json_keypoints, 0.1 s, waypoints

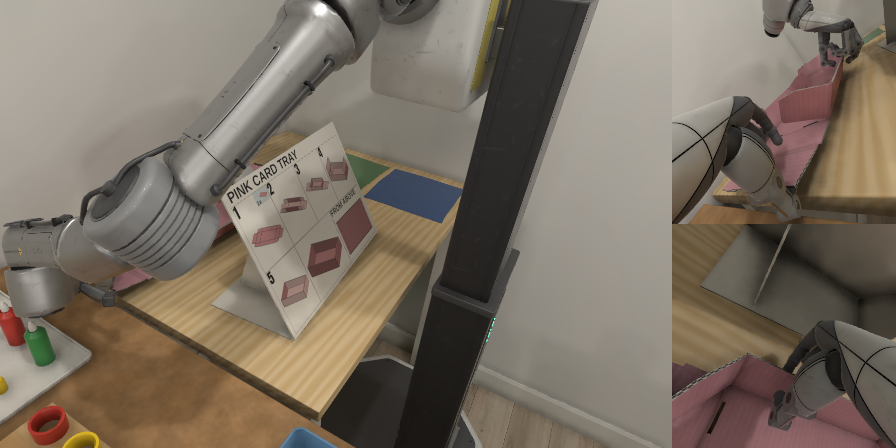R 440 74 40, 32 -4 -95, -94 13 -33, 12, tips 16 31 122, 18 71 124, 7 47 81, -11 44 71. L 497 382 25, 23 -41 -88, -44 77 -47, 30, tips 14 -18 122, 17 -83 124, 7 -47 81, -11 -43 72. Base. Camera -196 785 630, 40 -74 -54, -86 -51 7
{"right": {"points": [401.0, 78.5, 153.2, 454.8, 71.8, 44.9, 424.8, 75.9, 34.5], "thumb": [16.5, 30.9, 121.9], "index": [18.0, 70.9, 123.8], "middle": [6.5, 47.3, 81.0], "ring": [-10.9, 43.6, 71.0]}, "left": {"points": [469.1, 431.1, 131.2, 485.5, 401.1, 13.4, 507.5, 362.6, 37.0], "thumb": [14.4, -18.4, 121.8], "index": [16.7, -82.7, 123.9], "middle": [6.6, -47.0, 80.7], "ring": [-10.7, -43.2, 71.6]}, "base": [0.0, 0.0, 0.000]}

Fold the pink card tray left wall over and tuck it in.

{"right": {"points": [382.7, 79.8, 186.0, 440.0, 72.4, 78.9, 403.0, 77.5, 66.1], "thumb": [15.2, 25.0, 121.9], "index": [16.6, 76.9, 123.8], "middle": [6.2, 46.8, 80.6], "ring": [-10.9, 43.6, 71.1]}, "left": {"points": [469.1, 431.2, 131.8, 485.6, 401.0, 14.2, 507.3, 363.0, 37.4], "thumb": [14.5, -18.5, 122.4], "middle": [6.6, -47.2, 81.0], "ring": [-10.7, -43.3, 72.1]}, "base": [-0.3, -0.2, 0.000]}
